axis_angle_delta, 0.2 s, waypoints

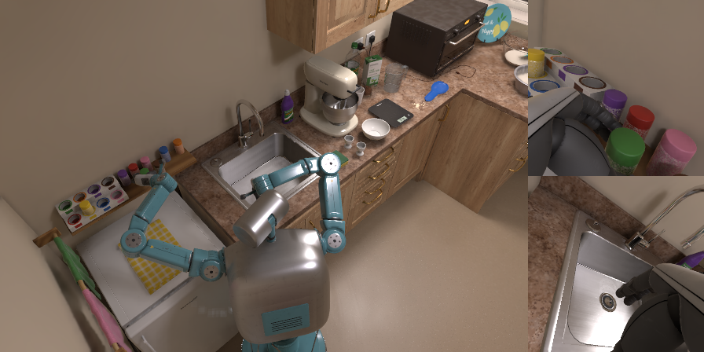R 410 3 1074, 0 0 -100, 100 0 0, 96, tips 15 -12 123, 21 106 124, 4 106 125. L 607 484 1139, 84 5 -55, 5 -100 -1, 55, tips 15 -12 125, 22 -82 125, 4 -82 125. Base. Camera -638 98 2399, 65 -8 -75, -19 -98 -6

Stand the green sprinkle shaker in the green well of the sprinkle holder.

left position: 0.0 0.0 0.0; gripper: 5.2; thumb: 0.0 -0.3 0.0; index: 0.0 0.3 0.0; middle: 0.0 0.2 0.1
base: 0.0 0.0 0.0
